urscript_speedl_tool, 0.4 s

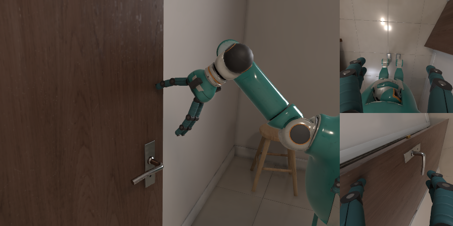R 8 370 946, -70 67 25, 42 66 -62, 126, tips 0 -76 145, 12 74 147, -12 74 147. L 473 495 720, 0 100 0, -91 0 42, 126, tips 0 75 145, 12 -74 147, -12 -74 147. Camera 1573, 0 38 93, 100 -1 0

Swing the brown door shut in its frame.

speedl(in_tool([-0.002, -0.153, 0.158, 0.62, 0.03, 0.01]), a=5) # right
rq_move(0) # right
set_thumb([0.000, 0.000, 0.000]) # right
set_index([0.000, 0.000, 0.000]) # right
set_middle([0.000, 0.000, 0.000]) # right
speedl(in_tool([0.000, 0.000, 0.000, 0.00, 0.00, 0.00]), a=5) # left
rq_move(0) # left
set_thumb([0.000, 0.000, 0.000]) # left
set_index([0.000, 0.000, 0.000]) # left
set_middle([0.000, 0.000, 0.000]) # left
